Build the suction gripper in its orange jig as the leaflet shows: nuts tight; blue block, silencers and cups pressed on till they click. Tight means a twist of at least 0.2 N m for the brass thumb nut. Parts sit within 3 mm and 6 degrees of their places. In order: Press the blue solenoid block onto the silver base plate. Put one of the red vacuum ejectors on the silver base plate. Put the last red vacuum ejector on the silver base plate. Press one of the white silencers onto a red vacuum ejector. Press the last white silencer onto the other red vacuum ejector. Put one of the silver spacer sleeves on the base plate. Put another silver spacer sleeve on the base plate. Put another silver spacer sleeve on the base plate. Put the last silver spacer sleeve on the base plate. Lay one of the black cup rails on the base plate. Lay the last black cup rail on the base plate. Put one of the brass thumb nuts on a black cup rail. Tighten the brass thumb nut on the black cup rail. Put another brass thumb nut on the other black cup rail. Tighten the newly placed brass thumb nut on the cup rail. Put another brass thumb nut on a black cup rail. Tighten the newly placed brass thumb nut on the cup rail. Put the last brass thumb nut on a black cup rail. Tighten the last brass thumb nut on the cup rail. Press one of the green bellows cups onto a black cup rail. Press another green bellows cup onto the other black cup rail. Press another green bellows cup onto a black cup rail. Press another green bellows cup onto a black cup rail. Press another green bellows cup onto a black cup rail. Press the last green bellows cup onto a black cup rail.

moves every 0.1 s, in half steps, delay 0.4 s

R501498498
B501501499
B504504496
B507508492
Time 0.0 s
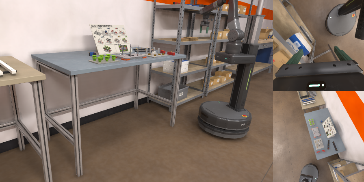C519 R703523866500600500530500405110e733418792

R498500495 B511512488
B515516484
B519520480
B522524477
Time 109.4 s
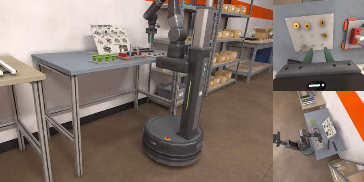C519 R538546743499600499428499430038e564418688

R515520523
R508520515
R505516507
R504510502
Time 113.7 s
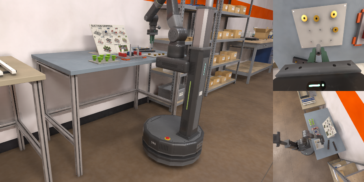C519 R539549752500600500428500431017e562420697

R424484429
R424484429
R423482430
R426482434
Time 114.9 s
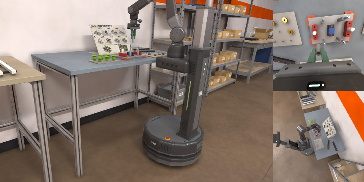C519 R493537711500600501428501431017e554418675

R499500497
R501502498
R503506499
R503508499
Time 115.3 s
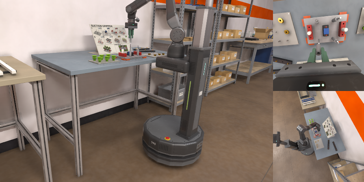C519 R489536707500600500428500431017e553418673

hold
R502502501
hold
hold
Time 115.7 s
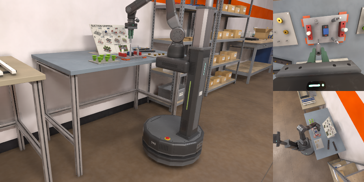C519 R489537707500600500428500431017e552419673

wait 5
R502502501
R502506501
R502508501
R503510499
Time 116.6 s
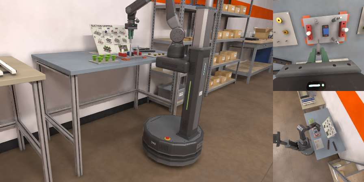C519 R489537707500600500428500431017e551419674

R503510499
R503508499500498500500
hold
hold
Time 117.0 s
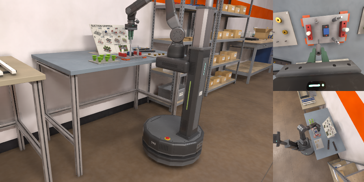C519 R489539707500600500428500431017e551419674

hold
R502512501
R502526501
R502538501
R503546499
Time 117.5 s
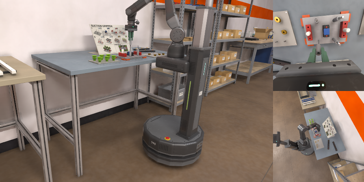C519 R489541707500600500428500430017e549419674

R503550499
R503550499
R503548499
R503546499
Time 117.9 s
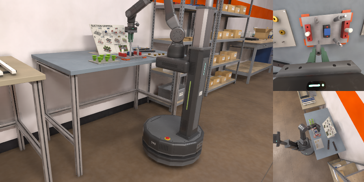C519 R489546707500600500428500430017e546421675

R503534499
R503518499
R503506499
hold
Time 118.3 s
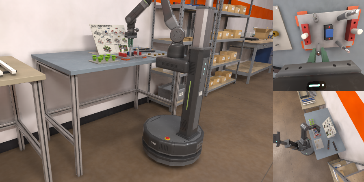C519 R489557707500600500428500430017e538425677

hold
R502500501500500500540
R502500501500500500540
R502500501500500500540
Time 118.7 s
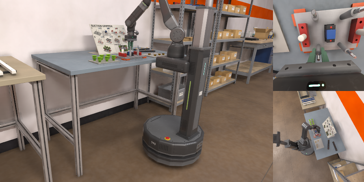C519 R489562707500600500428500430017e533427678

R503500499500500500540
R503500499500500500540
hold
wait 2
R502488501
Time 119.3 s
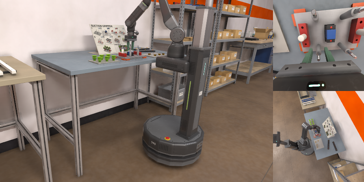C519 R489562707500600500428500430051e533427678

R502470501
R503454499
R503444499
R504444506500498500500
R509450518500494500500
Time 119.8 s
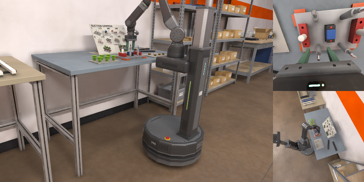C519 R489561707500600500428500430058e534427678

R517464538500486500500
R525480557500478500500
R534494575500472500500
R541502588500466500500
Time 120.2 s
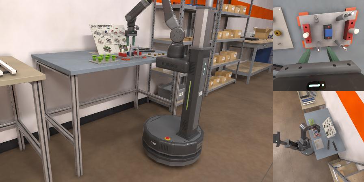C519 R489550707500600500429500430058e542422676

R546508597500462500500
R546510601500462500500
R546510601501462498500
R547510599503460499500
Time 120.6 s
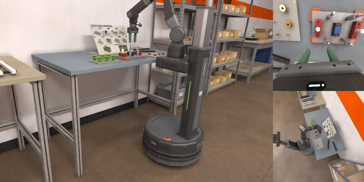C519 R494546719500600500440500420058e547421680

R547512599503460499500
R544512600502460501500
R544512600502462501500
R547512599503462499500
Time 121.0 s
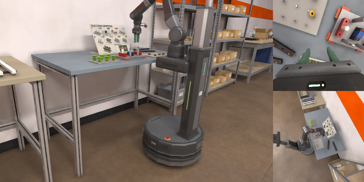C519 R504547740500600499465499406058e547423691

R544512596501462498500
R540516589501464498500
R538520581503468499500
R533522568502472501500
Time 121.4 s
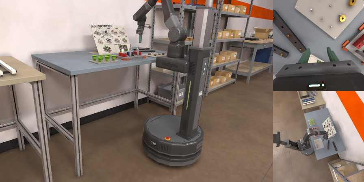C519 R513550762499600499495499400058e547428704

R526526555502478501500
R519532543502482501500
R514532529501488498500
R509530518501492498500
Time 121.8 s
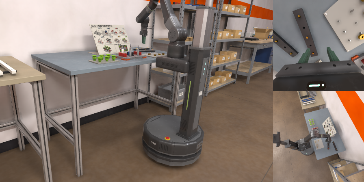C519 R522554782500600499521499402058e548434718

R506526510
R504520504502498501500
R502512501
hold
